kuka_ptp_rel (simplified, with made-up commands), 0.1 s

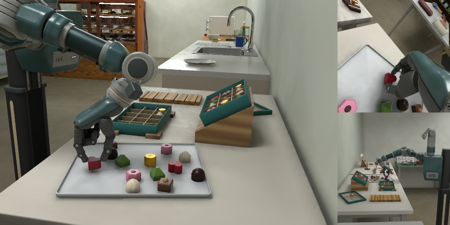R joints 107 40 -132 66 -76 104 -17, 543 -380 39, 0 -1 -100, -82 -57 1, 14, tips 15 26 124, 15 66 126, 7 43 69, -10 40 61, -22 40 55. Torso joints 637. Base. Camera 992 -927 352, -42 86 -29, 90 44 3

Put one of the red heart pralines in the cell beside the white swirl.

PTP_REL {A1 0.54, A2 -0.75, A3 0.62, A4 -0.12, A5 2.12, A6 1.49, A7 3.06}
GRIP(0.3)
